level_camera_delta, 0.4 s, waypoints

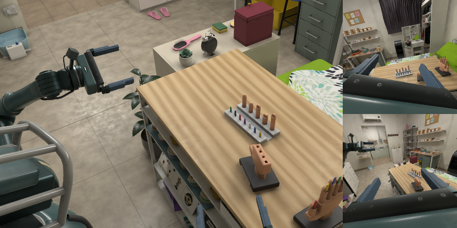R 58 638 422, -3 7 100, 99 -13 4, 110. L -198 572 878, 90 7 43, 37 42 -83, 110. Base. Camera 1878, -6 66 75, 100 10 0

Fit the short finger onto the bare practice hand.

R500500500 L500500500 B531544462
